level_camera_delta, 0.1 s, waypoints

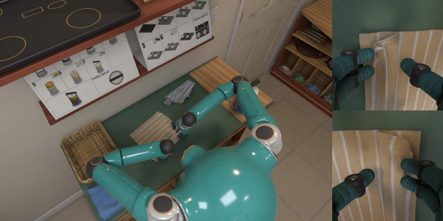R 36 1101 595, -22 95 24, 65 32 -69, 30, tips 0 -24 145, 12 23 146, -12 23 146. L -81 1100 465, -26 93 28, -65 -38 66, 30, tips 0 24 145, 12 -23 147, -12 -23 146. Base. Camera 1148, -2 83 56, 100 3 0

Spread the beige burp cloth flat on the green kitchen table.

R500501497497500497500t500505498i500497498m500497498 L499501498498500498500t500495499i500503499m500503499 B500499500
